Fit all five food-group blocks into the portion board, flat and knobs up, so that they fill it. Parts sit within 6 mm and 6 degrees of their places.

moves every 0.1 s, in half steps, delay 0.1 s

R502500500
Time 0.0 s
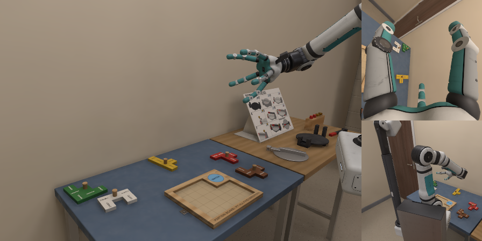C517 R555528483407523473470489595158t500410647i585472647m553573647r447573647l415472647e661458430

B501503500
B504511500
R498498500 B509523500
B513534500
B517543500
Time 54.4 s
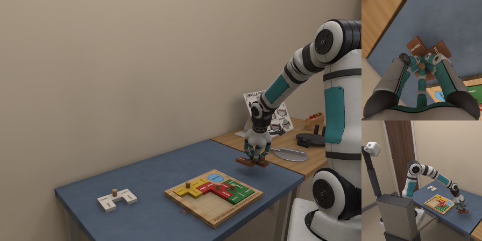C517 R584616513508593537424530442013t500487647i512496646m510513646r492512646l487496646e597497408

R416480419497502506500
R410488416497502506500
R408494414497502506500
R408498414497502506500
R408500414
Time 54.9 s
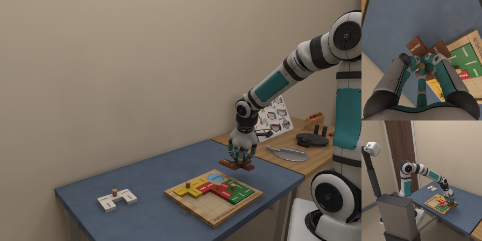C517 R561612491505593535422526443013t500487647i512496646m510513646r492512646l487496646e598495395

R408502414
R410506416498500502500m483481484r514478483l523507485
R417510421
R425514428
R433518437498500502500
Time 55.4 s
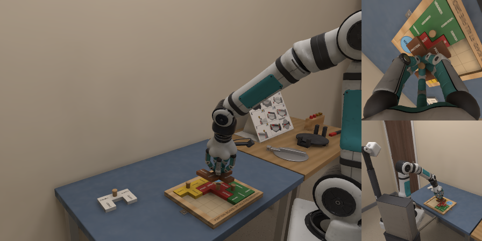C517 R537613468505594535422525443013t500487647i512496646m509513646r492512647l486496647e596495393

R444522449
R466532467
R486538486
R498534498
R502522500
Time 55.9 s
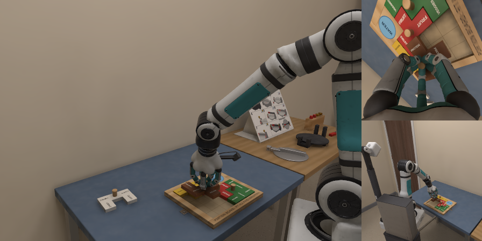C517 R527621458504594534421524443013t500487647i512496646m509513646r492512647l486496647e589496396

R502512500
hold
R502500500
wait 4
R504500501
hold
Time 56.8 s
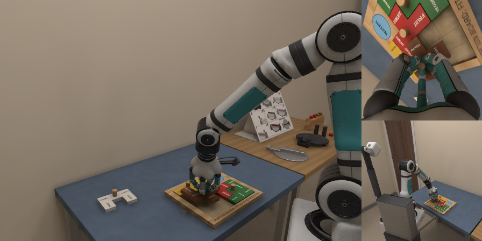C517 R527624458504594534421524443013t500487647i512496646m509513646r492512647l486496647e588497397

hold
hold
R502500500
R502506502
R502512500498498502500t500516491i478507484m483482484l523508485
R502514500
